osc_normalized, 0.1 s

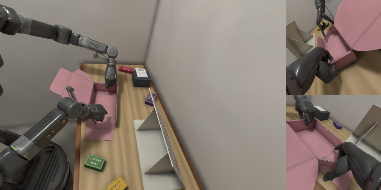R 461 73 66, -8 29 -95, 88 46 6, 72, tips 15 -12 123, 15 105 124, 6 44 74, -10 41 66, -21 39 60. L 484 333 56, -1 -6 -100, -10 99 -6, 1, tips 18 -34 105, 19 -55 108, 7 -45 63, -10 -42 57, -22 -41 51. Base. Camera 576 -461 716, 14 75 -65, 98 -2 19

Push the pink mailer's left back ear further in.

[0.000, 0.000, 0.000, 0.000, 0.000, 0.000, -0.51, 0.000, 0.000, 0.000, 0.000, 0.000, 0.000, 0.000, 0.000, 0.000, 0.000, 0.000, 0.000, 0.000, 0.000, 0.000, 0.000, 0.000, 0.000, 0.000, 0.000, 0.000, 1.00, 0.000, 0.000, 0.000, 0.000, 0.000, 0.000, 0.000, 0.000, 0.000, 0.000, 0.000, 0.000, 0.000, 0.000, 0.000, 0.000, 0.000, 0.000]
